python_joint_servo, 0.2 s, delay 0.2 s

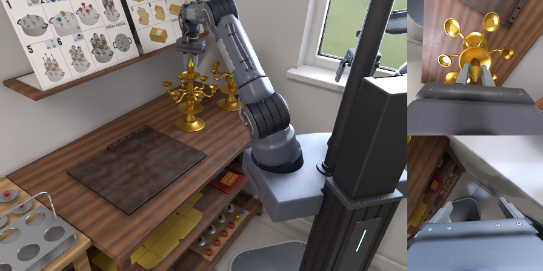R joints -9 -17 -5 130 -30 56 26, 307 -272 304, 25 -5 -97, -17 -99 0, 110. L joints 0 42 -9 58 -14 78 -37, 594 307 278, 0 0 -100, 54 84 0, 28. Torso joints 540. Base. Camera -704 604 799, 81 -23 -54, -25 -97 3
right.servo_j([-0.163, -0.295, -0.093, 2.277, -0.527, 0.974, 0.458])
right.gripper.move(0.110)
left.servo_j([0.001, 0.733, -0.157, 1.015, -0.243, 1.359, -0.641])
left.gripper.move(0.028)
torso.move(0.540)
base.move(0.000, 0.000, 0.000)

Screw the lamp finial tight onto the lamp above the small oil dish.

left.servo_j([0.088, 0.723, 0.024, 1.031, -0.376, 1.373, -1.511])
left.gripper.move(0.022)
